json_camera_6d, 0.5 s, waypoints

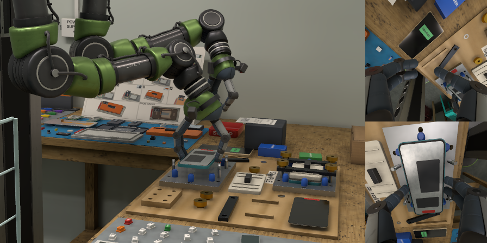R 43 79 1399, -4 98 20, -96 -9 25, 68, tips 0 -43 145, 12 42 147, -12 42 147. L 104 -32 1615, -3 98 19, 47 18 -86, 28, tips 0 23 129, 12 -22 130, -12 -22 130. Base. Camera 411, 3 -98 -20
{"right": {"position": [0.043, 0.079, 1.399], "rotation": [-0.261, 0.183, -0.948, -0.964, -0.089, 0.249], "gripper": 0.068, "thumb": [0.000, -0.043, 0.145], "index": [0.012, 0.042, 0.147], "middle": [-0.012, 0.042, 0.147]}, "left": {"position": [0.104, -0.032, 1.615], "rotation": [0.883, -0.067, 0.464, 0.469, 0.183, -0.864], "gripper": 0.028, "thumb": [0.000, 0.023, 0.129], "index": [0.012, -0.022, 0.130], "middle": [-0.012, -0.022, 0.130]}, "base": [0.000, 0.000, 0.000]}

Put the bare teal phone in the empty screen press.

{"right": {"position": [0.042, 0.099, 1.402], "rotation": [-0.261, 0.183, -0.948, -0.964, -0.089, 0.249], "gripper": 0.053, "thumb": [0.000, -0.029, 0.144], "index": [0.012, 0.030, 0.146], "middle": [-0.012, 0.030, 0.146]}, "left": {"position": [0.104, -0.033, 1.615], "rotation": [0.883, -0.068, 0.464, 0.469, 0.182, -0.864], "gripper": 0.029, "thumb": [0.000, 0.023, 0.129], "index": [0.012, -0.023, 0.131], "middle": [-0.012, -0.023, 0.131]}, "base": [0.000, 0.000, 0.000]}
